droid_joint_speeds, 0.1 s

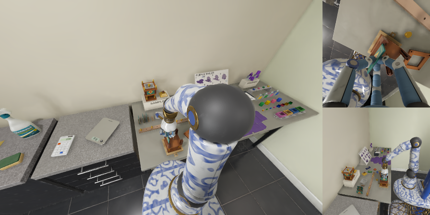R joints -32 3 -35 135 4 44 82, 354 -7 164, -1 3 -100, 3 -100 -3, 0, tips 0 -9 146, 6 5 145, -5 5 146. Torso joints 582. Base. Camera 18 129 759, 68 -19 -70, -27 -96 0

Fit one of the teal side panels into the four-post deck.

[0.04, 0.18, 0.01, 0.08, 0.16, -0.21, -0.16, 0.96, 0.000, 0.000, 0.000, 0.010, 0.001, 0.010, 0.000, 0.000, 0.000, 0.000, 0.000, 0.000, 0.00]
